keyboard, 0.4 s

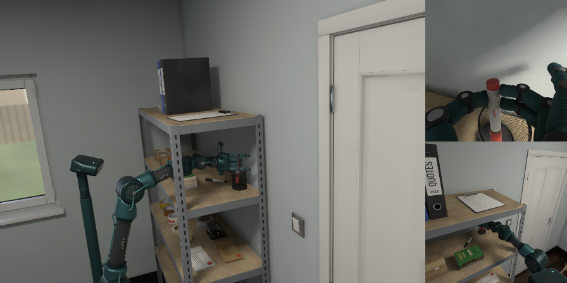R 110 451 1630, 85 21 48, 52 -19 -83, 12, tips 0 -19 128, 35 77 145, 12 11 130, -12 11 131, -35 79 145. Camera 1884, -1 20 98, 100 7 0

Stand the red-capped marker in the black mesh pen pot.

> d1 f15 s3 i3 e2 j1 x12 thumb 0 -2 2 middle 0 2 1 ring 0 3 1
